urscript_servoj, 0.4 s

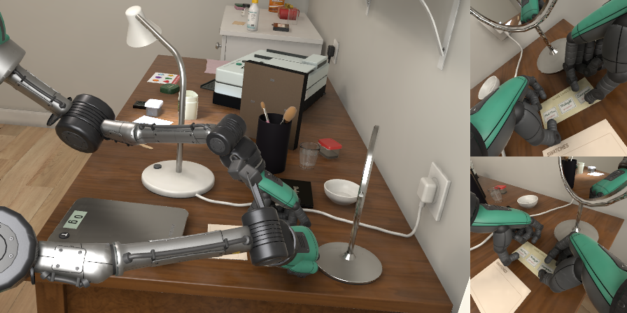R joints 71 9 -40 45 78 -56 -2, 696 9 13, -24 58 -78, 92 39 1, 6, tips 18 32 123, 16 61 124, 6 44 72, -10 41 64, -21 40 58. L joints 61 11 -37 71 18 -71 33, 701 83 -3, 1 -7 -100, -100 -2 -1, 26, tips 16 -18 107, 16 -76 107, 6 -43 74, -9 -40 66, -21 -39 60. Torso joints 152. Base. Camera 575 -746 529, 4 91 -41, 100 0 9
servoj([1.2387, 0.1630, -0.7035, 0.7874, 1.3588, -0.9730, -0.0429]) # right
rq_move(240) # right
set_thumb([0.018, 0.032, 0.123]) # right
set_index([0.016, 0.061, 0.124]) # right
set_middle([0.006, 0.044, 0.072]) # right
set_ring([-0.010, 0.041, 0.064]) # right
set_little([-0.021, 0.040, 0.058]) # right
servoj([1.0688, 0.1948, -0.6402, 1.2362, 0.3109, -1.2403, 0.5838]) # left
rq_move(186) # left
set_thumb([0.016, -0.018, 0.107]) # left
set_index([0.016, -0.076, 0.107]) # left
set_middle([0.006, -0.043, 0.074]) # left
set_ring([-0.009, -0.040, 0.066]) # left
set_little([-0.021, -0.039, 0.060]) # left
set_torso([0.152])
set_base([0.000, 0.000, 0.0000])

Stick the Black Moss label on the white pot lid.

servoj([1.2374, 0.1576, -0.7058, 0.7727, 1.3572, -0.9712, -0.0513]) # right
rq_move(223) # right
set_thumb([0.015, 0.028, 0.124]) # right
set_index([0.015, 0.065, 0.125]) # right
servoj([1.0685, 0.1934, -0.6405, 1.2308, 0.3105, -1.2365, 0.5829]) # left
set_little([-0.020, -0.039, 0.060]) # left
set_base([0.000, 0.000, 0.0003])
